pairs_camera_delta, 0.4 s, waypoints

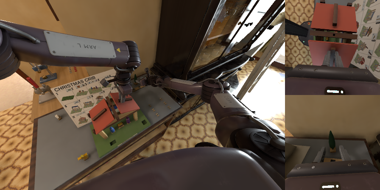R -29 -137 850, -58 -18 80, 75 -52 42, 46. L -115 24 531, -18 71 68, -54 -65 53, 13. Base. Head -18 50. Camera 675, 0 -63 -77

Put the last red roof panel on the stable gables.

R: position x=+0 y=+0 z=+0 rotation rx=+0.0 ry=+0.0 rz=+0.0 | L: position x=-2 y=+3 z=+2 rotation rx=+0.2 ry=+0.3 rz=+0.1 grip=-13 | base forward=+0 left=+0 turn_left=+0.0
